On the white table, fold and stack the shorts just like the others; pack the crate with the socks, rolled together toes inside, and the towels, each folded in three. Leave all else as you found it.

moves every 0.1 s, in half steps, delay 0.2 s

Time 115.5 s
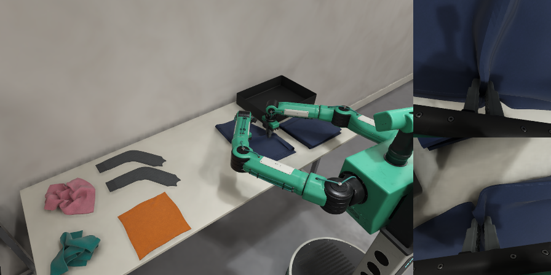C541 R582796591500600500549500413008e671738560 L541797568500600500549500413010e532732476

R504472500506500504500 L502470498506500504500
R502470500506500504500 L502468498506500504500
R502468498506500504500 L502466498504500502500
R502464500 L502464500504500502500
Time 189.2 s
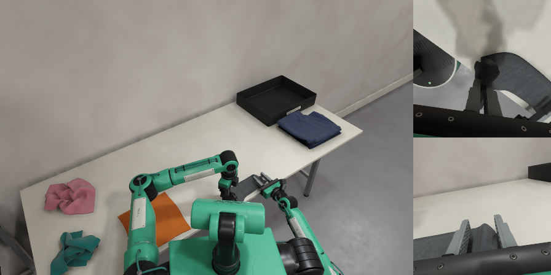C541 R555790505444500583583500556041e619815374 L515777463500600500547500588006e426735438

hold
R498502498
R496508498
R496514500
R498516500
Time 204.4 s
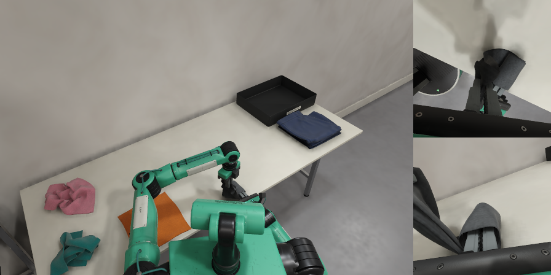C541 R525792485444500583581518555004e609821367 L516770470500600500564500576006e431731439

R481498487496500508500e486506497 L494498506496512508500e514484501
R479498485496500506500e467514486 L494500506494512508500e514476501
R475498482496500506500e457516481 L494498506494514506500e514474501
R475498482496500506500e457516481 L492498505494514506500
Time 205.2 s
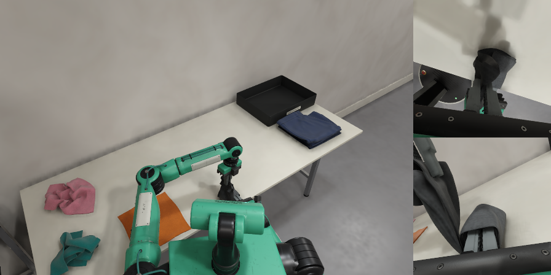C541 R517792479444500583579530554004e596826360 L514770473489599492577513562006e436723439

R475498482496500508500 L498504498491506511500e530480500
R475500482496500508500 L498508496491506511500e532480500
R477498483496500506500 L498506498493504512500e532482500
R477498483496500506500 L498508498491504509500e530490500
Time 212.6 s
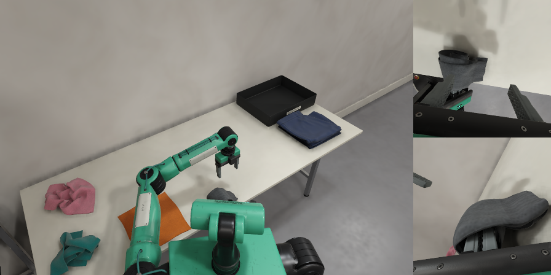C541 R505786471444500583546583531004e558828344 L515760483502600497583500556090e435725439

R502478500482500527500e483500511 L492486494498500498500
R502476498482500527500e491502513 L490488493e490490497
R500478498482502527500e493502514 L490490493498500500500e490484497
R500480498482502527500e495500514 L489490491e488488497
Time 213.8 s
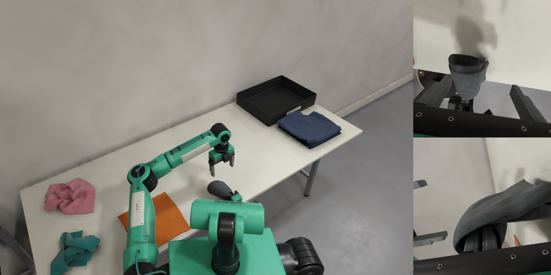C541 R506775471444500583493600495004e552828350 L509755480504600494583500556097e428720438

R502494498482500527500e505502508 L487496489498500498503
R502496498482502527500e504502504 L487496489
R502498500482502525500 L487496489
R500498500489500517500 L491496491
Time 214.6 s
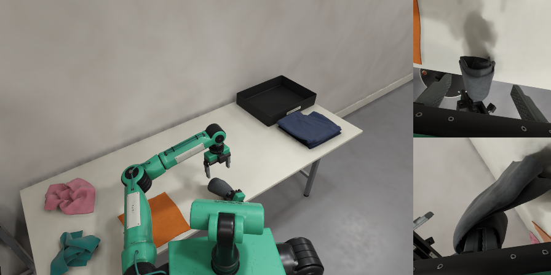C541 R506773472444500583464590476004e551828352 L504754477505600493583500556100e423720437

hold
hold
L500512496500500500503
L498524494500500500505
L497532492
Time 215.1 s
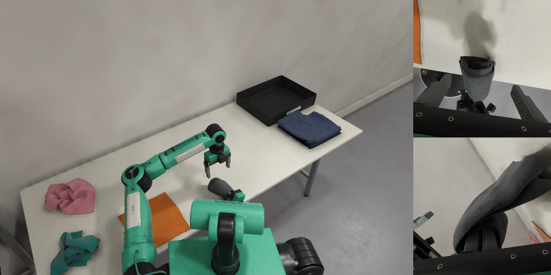C541 R506773472444500583465590476004e551828352 L504754477505600493583500556102e423721437

L497530492
L499530492
L500530494
L500532496
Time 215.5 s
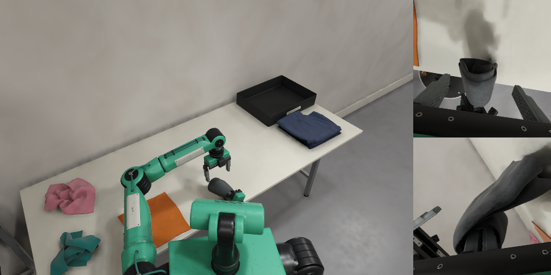C541 R506773472444500583465590476004e551828352 L504761476505600493583500556105e421725437

L500532496
L500530496
L502530496
L502532496
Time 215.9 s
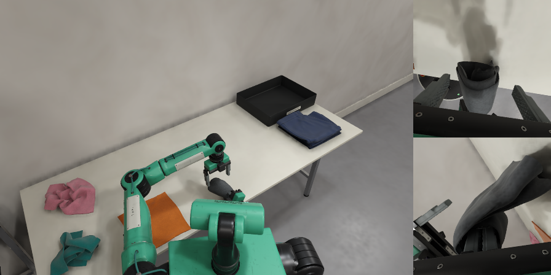C541 R506773472444500583465590476004e551828352 L504768475505600493583500556105e420729437

L502532496e500514500
L500532496e500514500
L500532496e500514500
L500534496
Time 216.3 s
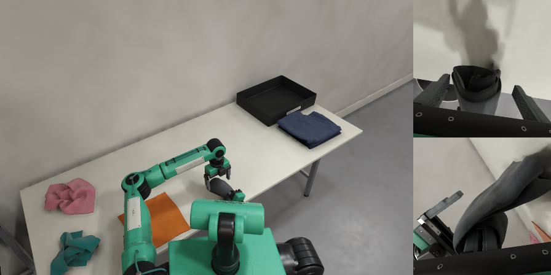C541 R506773472444500583465590476004e551828352 L504775475505600493583500556105e420732437

L500530498500500500496
L502518500
L502506500500500500496
hold
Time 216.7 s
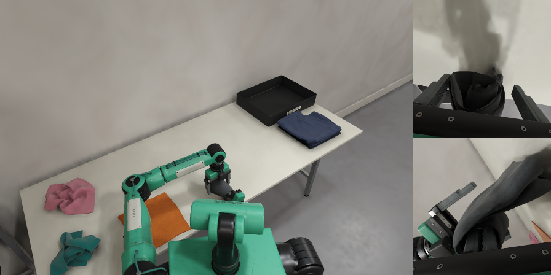C541 R506773472444500583465590476004e551828352 L504781474505600493583500556101e420735436

hold
L500498498502500500496
hold
L502498498500500500496
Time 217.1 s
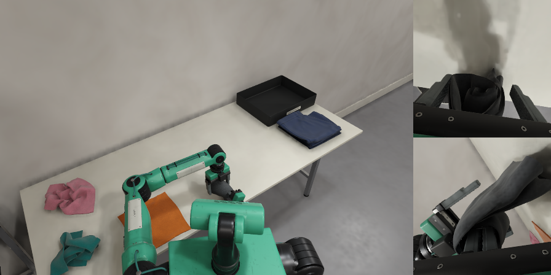C541 R506773472444500583465590476004e551828352 L505782475505600493583500556093e420735436

hold
L500498498500500500496
hold
L500498498500500500496
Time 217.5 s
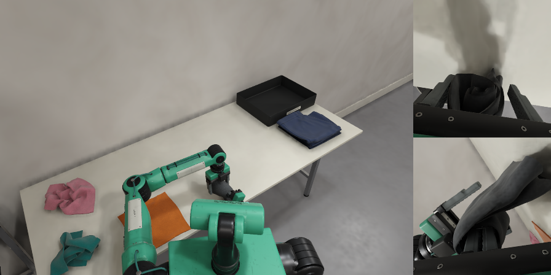C541 R506773472444500583465590476004e551828352 L505782475505600493583500556085e420735436

hold
L500498498500500500496
L500498498
L502498498500500500496
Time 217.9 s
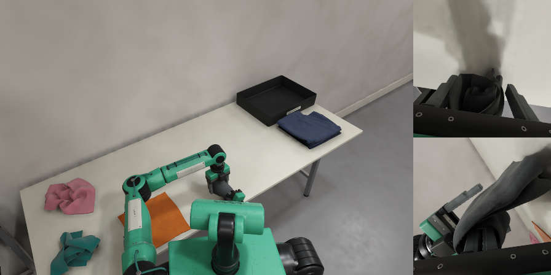C541 R506773472444500583465590476004e551828352 L505782475505600493583500556077e420735436

hold
L500498498500500500496
hold
L500498498500500500497
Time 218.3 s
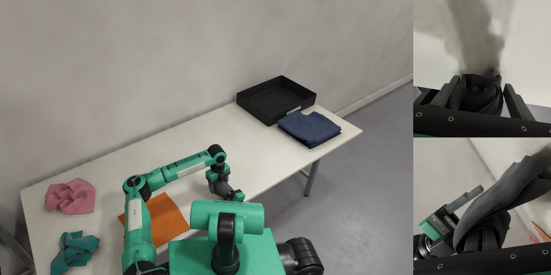C541 R506773472444500583465590476004e551828352 L505782475505600493583500556073e420735437

L500498498
hold
hold
L500498498500500500496
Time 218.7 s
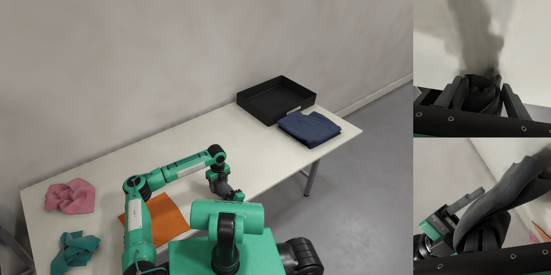C541 R506773472444500583465590476004e551828352 L505782475505600492583500556066e420735437

hold
L502498498502500500496
hold
L500498498500500500496
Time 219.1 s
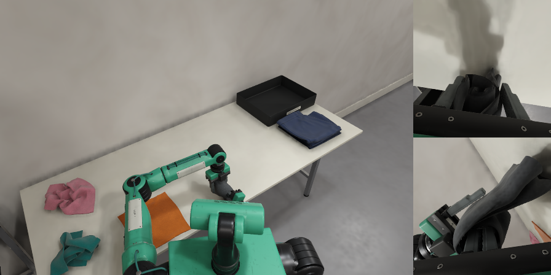C541 R506773472444500583465590476004e551828352 L505782475505600492583500556058e420735437

hold
hold
hold
L500498498500500500496
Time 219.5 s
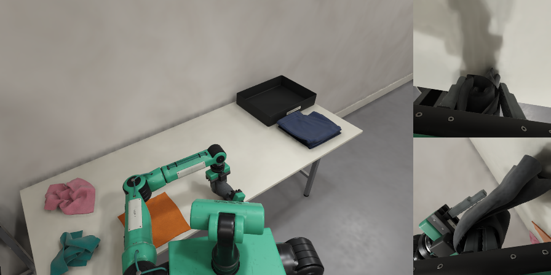C541 R506773472444500583465590476004e551828352 L505782475505600493583500556054e420735437

hold
L502498498500500500496
hold
L500498498500500500496
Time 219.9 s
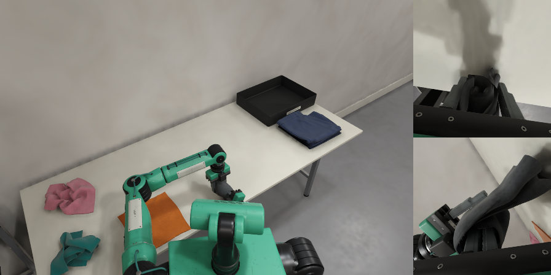C541 R506773472444500583465590476004e551828352 L505782475505600493583500556047e421735437

hold
hold
hold
L500498498500500500496
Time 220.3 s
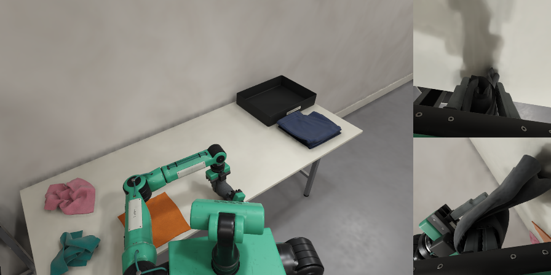C541 R506773472444500583464590476004e551828352 L505782475505600492583500556043e421735437

hold
L500498498502500500496
hold
L502498498500500500496
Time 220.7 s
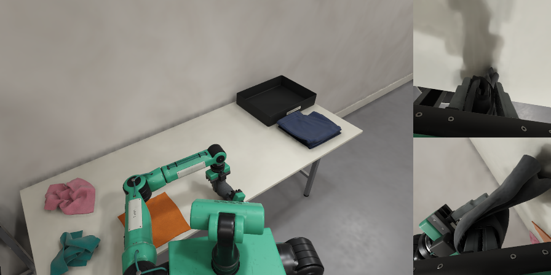C541 R506773472444500583464590476004e551828352 L505782475505600492583500556035e421735437

hold
L502498498500500500497
hold
hold
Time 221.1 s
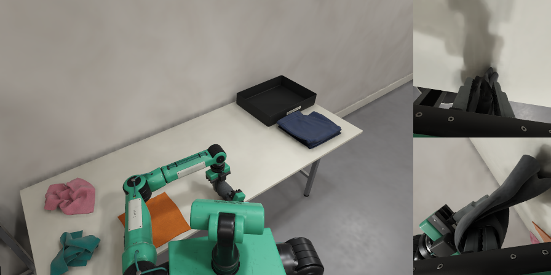C541 R506773472444500583464590476004e551828352 L505782475505600493583500556030e421735437

hold
L500498498500500500496
hold
L502498498500498500496
hold
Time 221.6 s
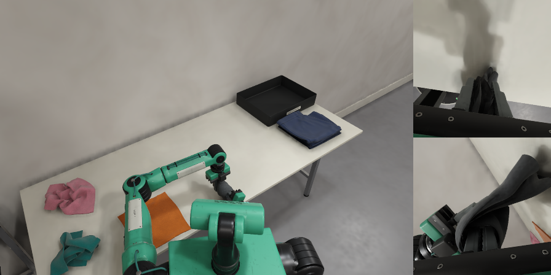C541 R506773472444500583464590476004e551828352 L505782475505600493583500556028e420735437

L502498498500500500496
hold
L502498498500500500496
hold
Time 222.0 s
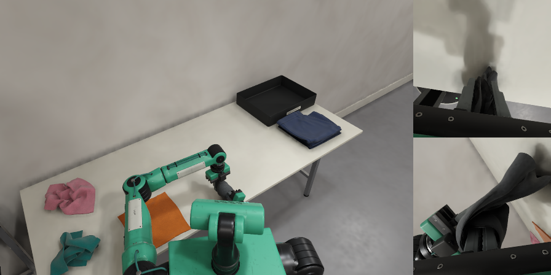C541 R506773472444500583464590476004e551828352 L505782475505600493583500556023e420735437

hold
hold
L502498498500500500496
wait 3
L502498496500500500496
hold
L502498498500500500506
hold
R498498498
hold
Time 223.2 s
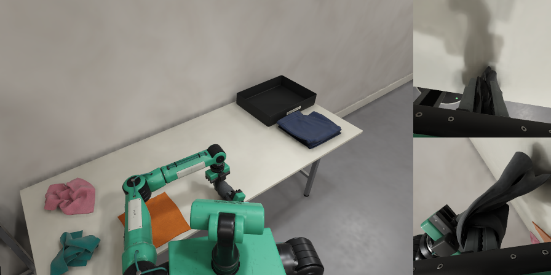C541 R506773472444500583464590476004e551828352 L505782475505600493583500556020e420736436

hold
L504498496500500500506
hold
hold
L502498498
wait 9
R496498498500498500510
R496498498500498500504
R498498498500500500497 L502498496500500500506
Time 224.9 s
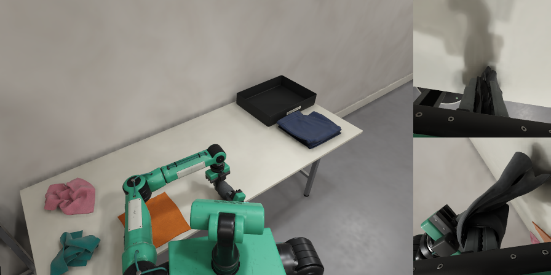C541 R506773472444500583464590476008e551828352 L505782475505600493583500556018e420736437

hold
L500498496500500500506
hold
L502498498
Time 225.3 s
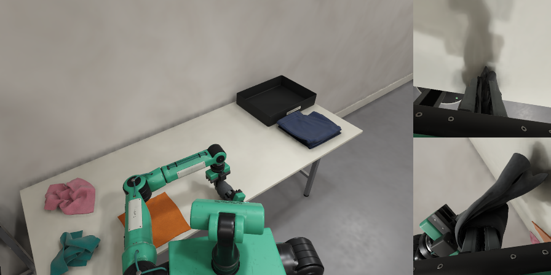C541 R506773472444500583464590475009e551828351 L505782475505600493583500556017e420735437

hold
R500498498 L500498500
L498498502
R500498496 L496498504500498500506
L494498506
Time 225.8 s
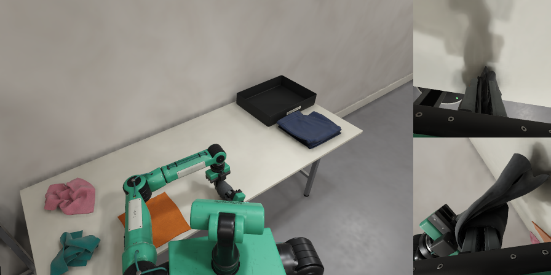C541 R506773472444500583464590475009e551828351 L505782475505600493583500556016e421735437

R502498494 L493498510500500500506
R504498494 L491498511
R504498492 L491500511502500500506
L489498511
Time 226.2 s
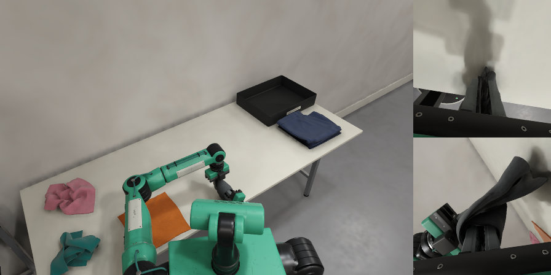C541 R506773472444500583464590475009e551828351 L504782477505600492583500556014e420735437

R503498492 L489498513
R504498492 L487498517
R504500492 L487498517
R504498492 L487498517
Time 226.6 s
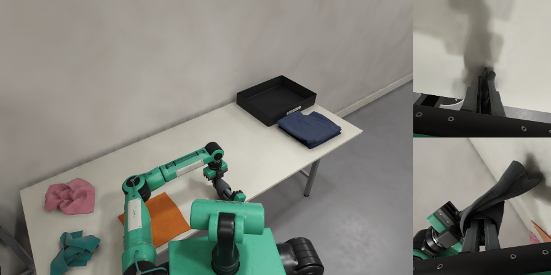C541 R507773470444500583464590475009e552828350 L502782480505600493583500556013e420735436

R505498490 L487498519
R505498490 L485498521
R504498492 L485498521
R504498492 L483498523
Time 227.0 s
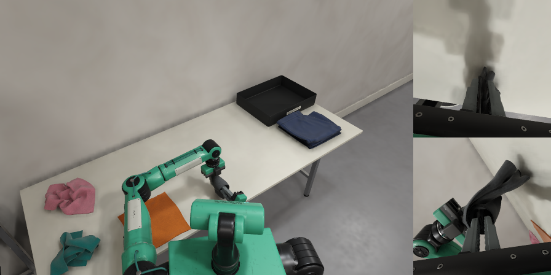C541 R508773469444500583464590475009e553828349 L499782484505600493583500556013e420735436

R504498492 L487498517
L494498508
hold
hold
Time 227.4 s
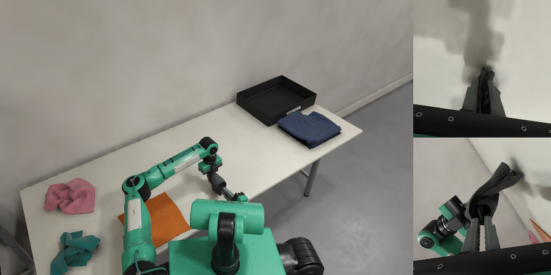C541 R509773468444500583464590475009e554828348 L496782489505600493583500556013e420735436

hold
hold
hold
hold
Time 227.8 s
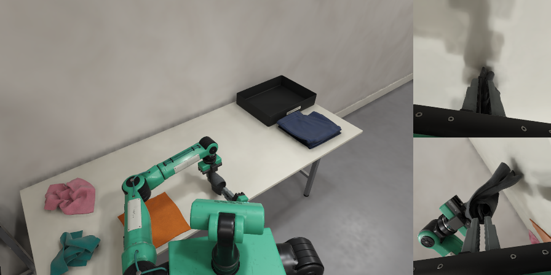C541 R509773468444500583464590475009e554828348 L496782489505600493583500556013e420735436

R516494507494500496500 L496486506
R531490518489500491503 L489472511e504482502
R539488524487500491500 L485466515e502476502
R539488524487500491500 L483470515
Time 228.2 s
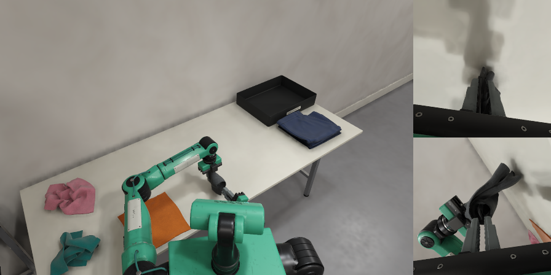C541 R510773468444502583465590474009e554828349 L495781489505600493583500556013e420735436

R537488522487500489500 L481472515
R533486520487500489500 L481472517500498500500
R529488516485502491500e504494564 L481474519504488500500
R525488514485502491503e500492562 L481476521510480499500
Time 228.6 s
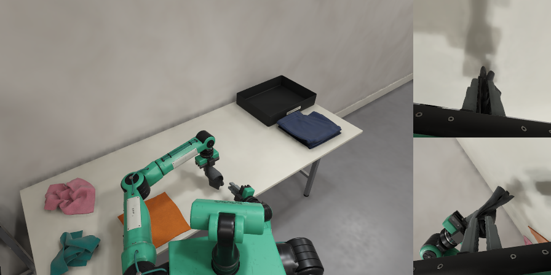C541 R519770474444516581473589464012e557829366 L491774494505600493583500556013e419730436

R515490509487500491500e500490560 L479478521514474499500
R512490505485500489503e502490558 L477480521514472499500
R506492500481500487500e500486564 L477478521514472499506
R504492496479500485500e502482570 L475478520514472499500
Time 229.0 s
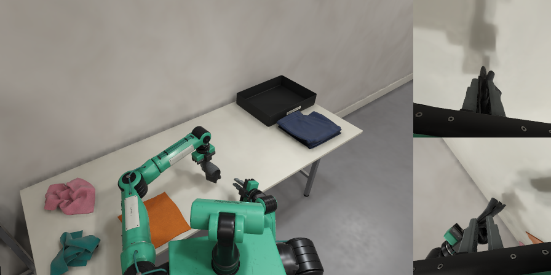C541 R523768477446528579478587455017e557827378 L487770498506600501573495568013e416727435

R502494494477500485500e521480577 L475478520514472499500
R503492492477500485504e541476583 L473478522514472497500
R504492492475500484500e551470585 L473480522514472497500
R504492492475500484500e551466583 L471480522514472499500
